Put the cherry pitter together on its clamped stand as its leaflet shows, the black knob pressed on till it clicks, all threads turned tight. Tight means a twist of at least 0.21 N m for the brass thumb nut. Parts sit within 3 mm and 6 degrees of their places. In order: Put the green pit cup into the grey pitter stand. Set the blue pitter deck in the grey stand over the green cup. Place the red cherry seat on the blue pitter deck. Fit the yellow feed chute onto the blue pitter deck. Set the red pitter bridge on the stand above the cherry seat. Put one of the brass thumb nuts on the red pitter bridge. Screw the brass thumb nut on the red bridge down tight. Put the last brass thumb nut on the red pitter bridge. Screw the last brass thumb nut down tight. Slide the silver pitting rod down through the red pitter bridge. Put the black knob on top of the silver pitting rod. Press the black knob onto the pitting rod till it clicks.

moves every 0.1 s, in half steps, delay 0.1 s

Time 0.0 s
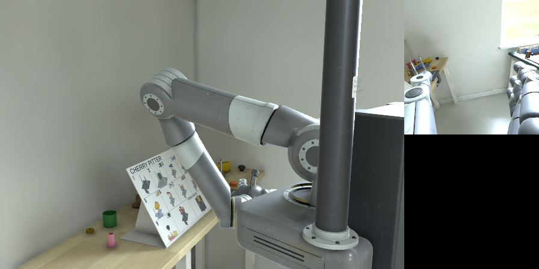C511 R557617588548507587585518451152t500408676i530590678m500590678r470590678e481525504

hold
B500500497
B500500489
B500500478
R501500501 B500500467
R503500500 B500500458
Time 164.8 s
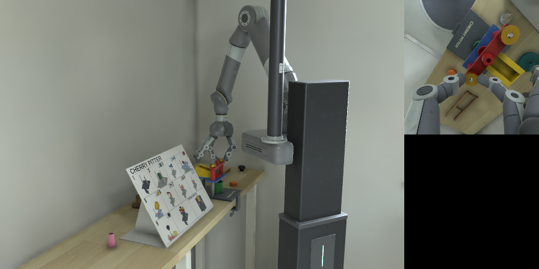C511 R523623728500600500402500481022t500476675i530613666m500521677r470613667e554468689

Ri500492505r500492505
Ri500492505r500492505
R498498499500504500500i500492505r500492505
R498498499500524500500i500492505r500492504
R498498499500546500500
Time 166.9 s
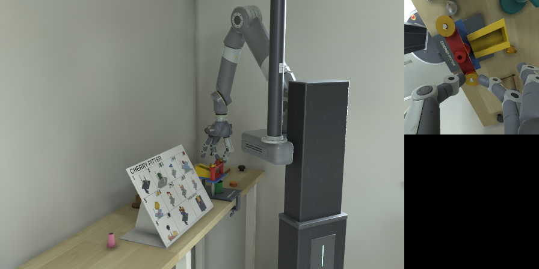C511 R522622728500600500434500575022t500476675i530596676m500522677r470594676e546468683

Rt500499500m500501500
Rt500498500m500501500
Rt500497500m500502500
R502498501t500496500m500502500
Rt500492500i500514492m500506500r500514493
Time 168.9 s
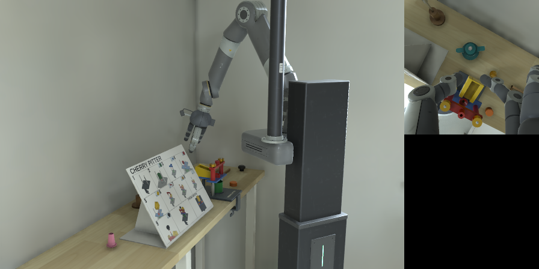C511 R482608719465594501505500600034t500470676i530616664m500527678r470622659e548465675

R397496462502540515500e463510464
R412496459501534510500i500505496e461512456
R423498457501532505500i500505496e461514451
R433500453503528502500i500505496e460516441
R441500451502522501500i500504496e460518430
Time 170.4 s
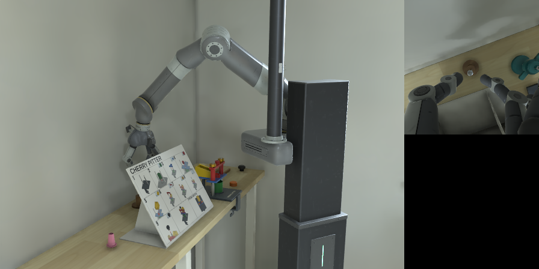C511 R433622677484597518572499569034t500470676i530624657m500527678r470622659e513495628

R502516501499500502500e492506505
Re498498503
hold
hold
R500514500
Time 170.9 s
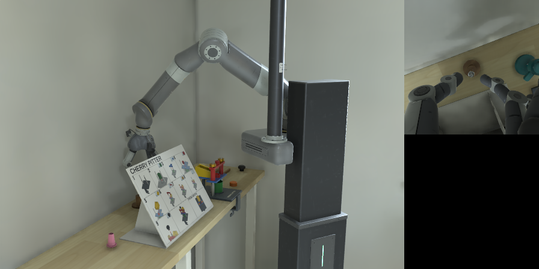C511 R433625677483597518572500569034t500470676i530624657m500527678r470622659e512495628

R499528502
R499538502
R500540500
R500534500
R500526500
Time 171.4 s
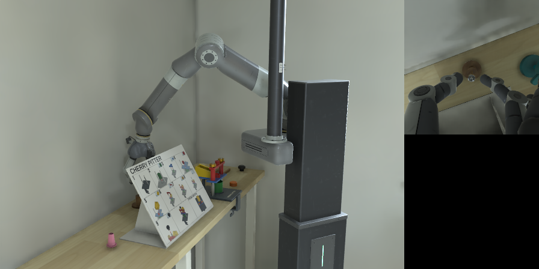C511 R433634677484597518572500569034t500470676i530624657m500527678r470622659e508501629

R500514500
hold
hold
Rt500504500m500496500r500503497
Rt500505500
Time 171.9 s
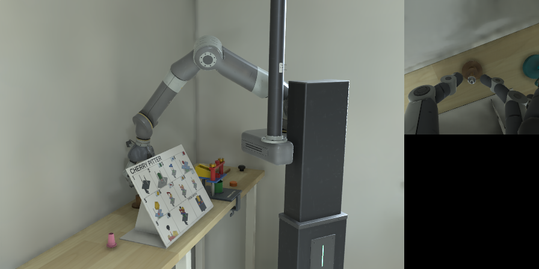C511 R432636677483597518572500569033t500471676i530624657m500527678r470622659e507502629

Rt500505500m500495500
Rt500505500m500496500r500503497
Rt500505500m500496500
Rt500505500m500496500
Rt500505500m500496500
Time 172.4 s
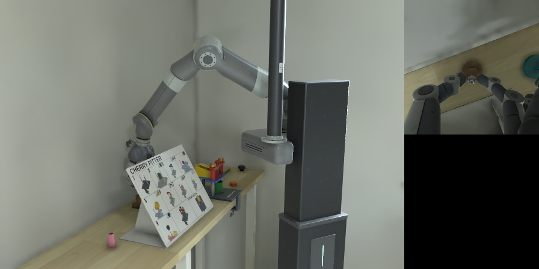C511 R432636677483597518572500569019t500478676i530624657m500520678r470621660e507502629

Rt500505500m500496500
Rt500505500m500496500
Rt500501500m500499500
Rt500505498i500498502m500491497r500502498
Rt500510496i500493506m500483493r500499501
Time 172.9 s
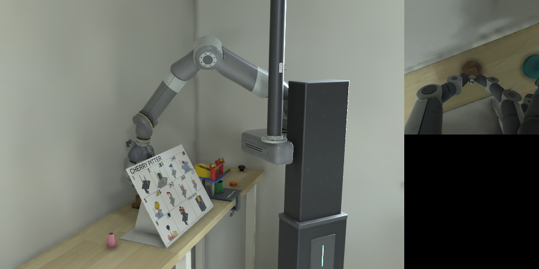C511 R432636677483597518572500569013t500482676i530624657m500518678r470620661e507502629

Rt500513494m500478490r500495504
Ri500492506r500493506
Rt500514494i500492506m500479491r500492506
Ri500492506r500493505
Ri500492505
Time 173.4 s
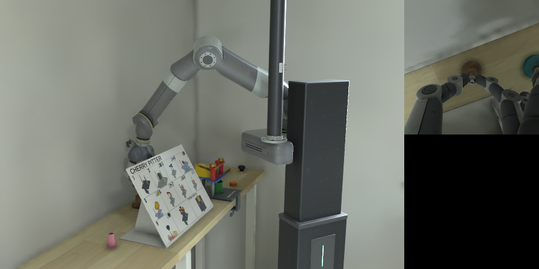C511 R432636677483597518572500569010t500483675i530613666m500516678r470610669e507502629

R500496500i500492505r500499501
R500482500i500492505
R500466500i500492505r500501499
R502454501i500492505
R502448501500498500500
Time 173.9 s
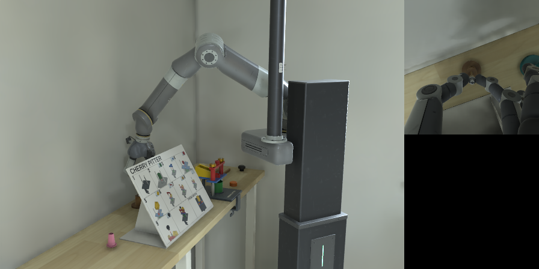C511 R432630677483597518572500569010t500483675i530601674m500516678r470607671e510498629

R506438506500494500500r500497502
R517430515500486500500
R539424532498470499500
R558424551498454499500
R572428564500448500500
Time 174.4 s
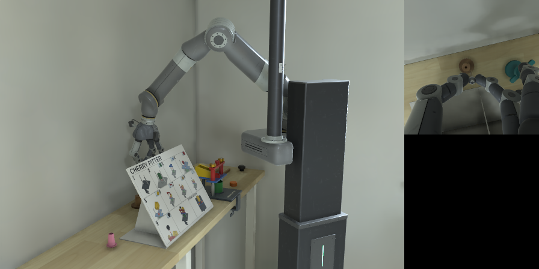C511 R440610684479597513555500584010t500483675i530598676m500516678r470604672e522481639

R580434569500450500500
R585440569499464497500
R587446568499480497500
R594456561500496500500
R601462553500510500500
